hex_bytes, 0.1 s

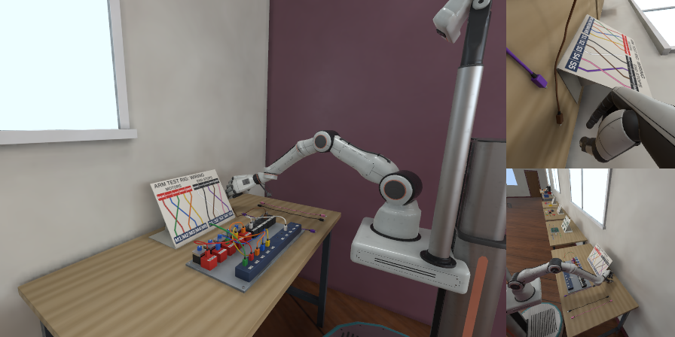R -128 451 1430, -52 62 59, -80 -11 -59, 9, tips 22 44 177, 22 88 178, 9 62 105, -14 57 94, -31 55 85. Base. Camera 533, 0 19 98, 100 -2 0

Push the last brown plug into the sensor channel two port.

90080B80A8127EF808EF6800800800800800800800800800800800800800800800800800800
